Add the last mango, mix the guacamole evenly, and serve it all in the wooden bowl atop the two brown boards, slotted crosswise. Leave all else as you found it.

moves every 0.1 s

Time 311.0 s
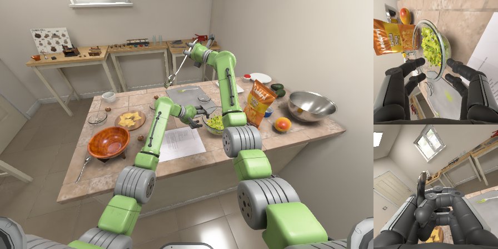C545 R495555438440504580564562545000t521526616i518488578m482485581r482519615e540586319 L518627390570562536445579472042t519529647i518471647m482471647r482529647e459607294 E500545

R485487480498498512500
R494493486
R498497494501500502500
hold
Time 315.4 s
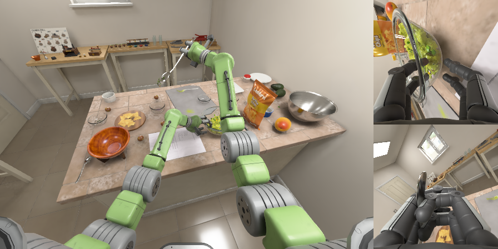C545 R492552433439500579558567545000t520526616i518488578m482485581r482519615e538589316 L525647394570562536445579472030t519522647i518476647m482478647r482523647e462612296 E500545

Lt500495500i500505500m500506500r500495500
Lt500495500i500505500m500506500r500495500
Lt500495500i500505500m500506500r500495500
Lt500495500i500505500m500506500r500495500
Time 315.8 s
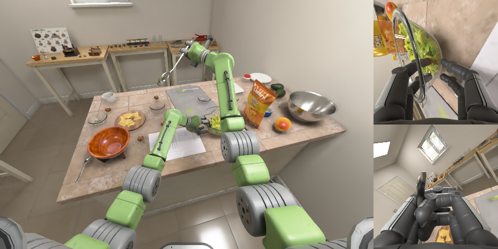C545 R492552433439500579558567545000t521526616i518488578m482485581r482519615e538589316 L525647394570562536445579472018t519516647i518482647m482485647r482517647e462612296 E500545

Lt500495500i500505500m500506500r500495500
Lt500495500i500505500m500506500r500495500
Lt500495500i500505500m500501499r500495500
Lt500495500i500505500r500495500
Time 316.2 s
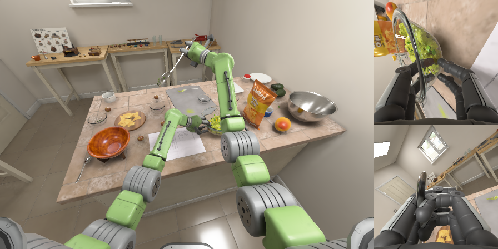C545 R492552433439500579558567545000t521526616i518488578m482485581r482519615e538589316 L525647394570562536445579472007t519510647i518487647m482488647r482511647e462612296 E500545

Lt500495500i500505500m500500499r500494500
Lt499500500i500501500r500494500
Lt500499500i500503499r500499500
Lt500486493i500521490m500520491r500481490
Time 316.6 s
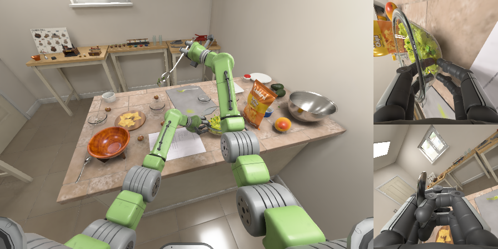C545 R492552433439500579558567545000t520526616i518488578m482485581r482519615e538589316 L525647394570562536445579472005t518508647i518488648m482487647r482508647e462612296 E500545

Lt500475485i500537477m500535479r500466477
Lt500469479i500545467m500543469r500458467
hold
Lt500472481
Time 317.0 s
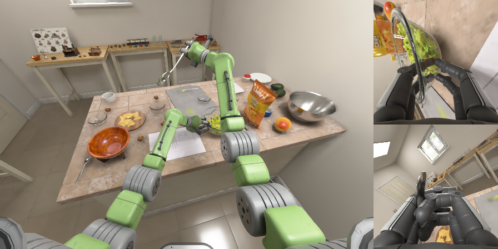C545 R492552433439500579558567545000t521526616i518488578m482485581r482519615e538589316 L525647394569563535444578472000t519504645i518489647m482489646r482507646e462611296 E500545

L499497498501500498500m500542470r500459468
hold
hold
hold
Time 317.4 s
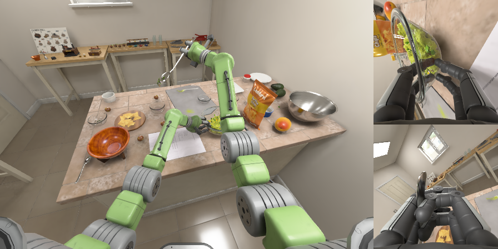C545 R492552433439500579558568545000t521526616i518488578m482485581r482519615e538589316 L525647394569563536444578472000t519504645i518489647m482489646r482507646e462611296 E500545

hold
hold
hold
hold
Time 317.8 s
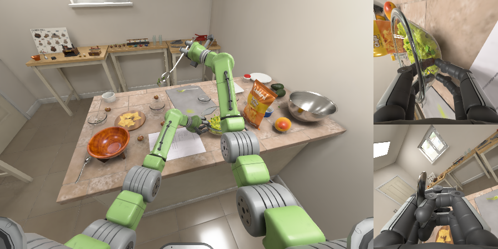C545 R492552433439500579558567545000t520526616i518488578m482485581r482519615e538590316 L525647394569563536444578472000t519504645i518489647m482489646r482507646e462611296 E500545

hold
hold
hold
hold
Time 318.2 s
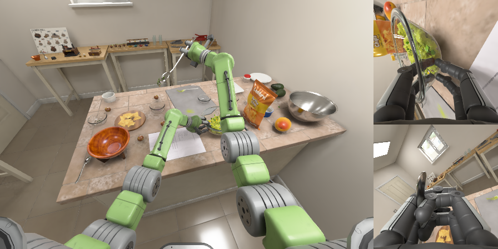C545 R492552433439500579558567545000t521526616i518488578m482485581r482519615e538589316 L525647394569563536444578472000t519504645i518489647m482489646r482507646e462611296 E500545

hold
R499499498
hold
hold
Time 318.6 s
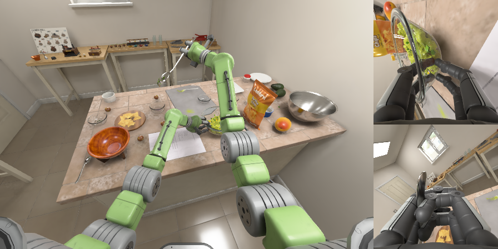C545 R492552433439500579558567545000t521526616i518488578m482485581r482519615e538590316 L525647394569563536444578472000t519504645i518489647m482489646r482507646e462611296 E500545

hold
hold
L499496498
hold
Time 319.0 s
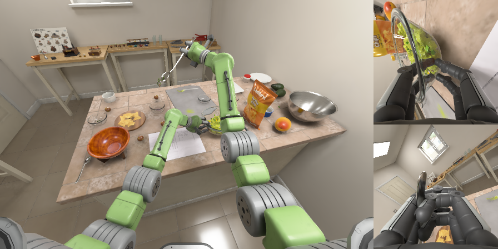C545 R492552433439500579558567545000t520526616i518488578m482485581r482519615e538589316 L525647393569563536444578472000t519504645i518490647m482489646r482507646e462611296 E500545

hold
hold
hold
hold
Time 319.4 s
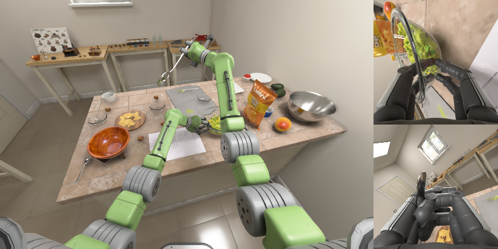C545 R492552433439500579558567545000t521526616i518488578m482485581r482519615e538589316 L525647393569563536444578472000t519504645i518490647m482489646r482507646e462611296 E500545

hold
hold
hold
hold
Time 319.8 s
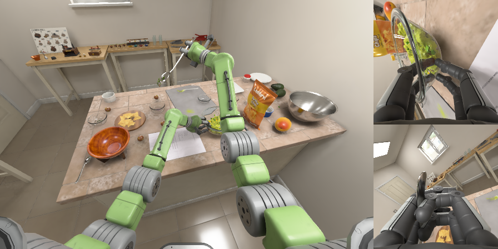C545 R492552433439500579558567545000t521526616i518488578m482485581r482519615e538590316 L525647393569563536444578472000t519504645i518490647m482489646r482507646e462611296 E500545

hold
hold
hold
hold
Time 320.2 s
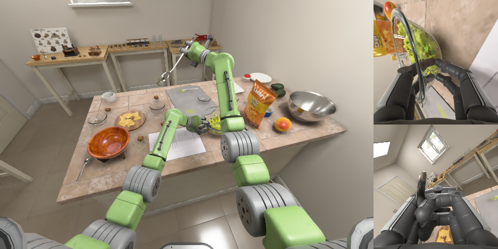C545 R492552433439500579558567545000t520526616i518488578m482485581r482519615e538590316 L525647393569563536444578472000t519504645i518490647m482489646r482507646e462611296 E500545

hold
hold
hold
hold
